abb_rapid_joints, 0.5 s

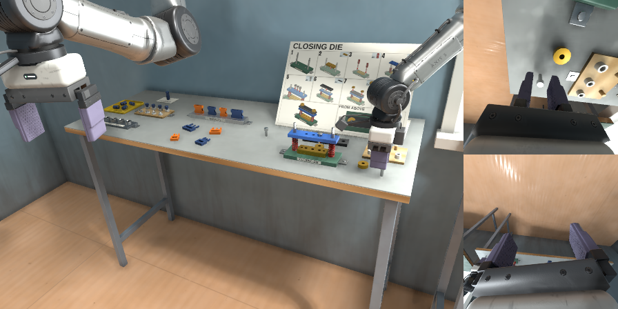R joints 29 -10 16 88 -18 -113 -17, 547 -257 1118, 0 0 -100, 0 -100 0, 94. L joints 5 52 -79 100 17 -51 -38, 144 293 846, 0 0 -100, -94 35 0, 28. Torso joints 644. Base. Camera 968 80 1304, -87 -18 -47, -16 98 -8
T_ROB_R: MoveAbsJ [29.0,-10.5,16.4,87.7,-18.3,-112.7,-17.0], vmax, fine, tool0;
T_ROB_R: g_MoveTo 94.0;
T_ROB_L: MoveAbsJ [4.5,52.1,-79.4,100.4,16.6,-50.8,-37.6], vmax, fine, tool0;
T_ROB_L: g_MoveTo 27.9;
Set_torso [643.9];
Set_base [0.0,0.0,0.0];

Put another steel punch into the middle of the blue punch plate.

T_ROB_L: MoveAbsJ [4.4,51.3,-79.4,98.3,16.5,-49.0,-38.0], vmax, fine, tool0;
T_ROB_L: g_MoveTo 0.0;
Set_base [0.2,0.0,0.0];
